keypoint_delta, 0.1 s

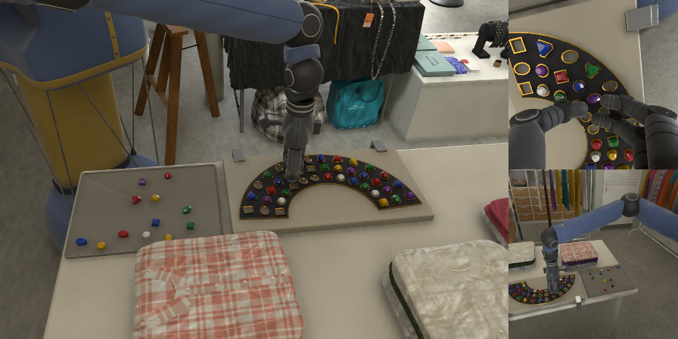R 114 701 788, 0 100 0, 12 0 99, 11, tips 0 -20 159, 15 19 160, -15 8 159. Base. Camera 725, 2 66 75, 100 -3 0

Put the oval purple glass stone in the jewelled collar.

R500497501499500493501500509t500498500i500502500m500511501 B500500500
